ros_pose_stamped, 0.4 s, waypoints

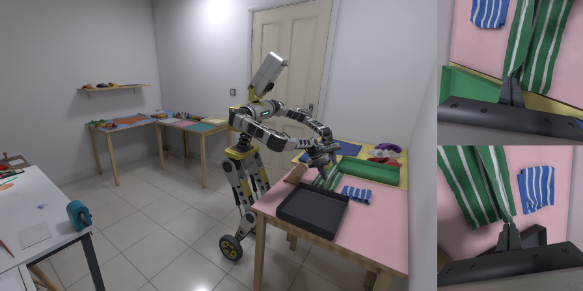R 515 -8 838, 48 1 -87, 87 2 48, 2. L 508 238 839, 47 -22 -85, -88 -2 -48, 2. Base. Camera 762 -1213 1429, -61 71 -34, 76 65 -2
right_pose: {position: {x: 0.5148, y: -0.0078, z: 0.8382}, orientation: {x: 0.678, y: 0.691, z: 0.178, w: 0.176}}
right_gripper: {position: 0.0017}
left_pose: {position: {x: 0.5081, y: 0.2380, z: 0.8389}, orientation: {x: -0.667, y: 0.694, z: -0.252, w: 0.098}}
left_gripper: {position: 0.0019}
base: {forward: 0.0000, left: 0.0000, turn_left: 0.000}

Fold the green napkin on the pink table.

right_pose: {position: {x: 0.4954, y: -0.0088, z: 0.8182}, orientation: {x: 0.675, y: 0.687, z: 0.192, w: 0.190}}
right_gripper: {position: 0.0000}
left_pose: {position: {x: 0.4878, y: 0.2373, z: 0.8186}, orientation: {x: -0.661, y: 0.692, z: -0.266, w: 0.113}}
left_gripper: {position: 0.0000}
base: {forward: -0.0001, left: 0.0000, turn_left: 0.000}
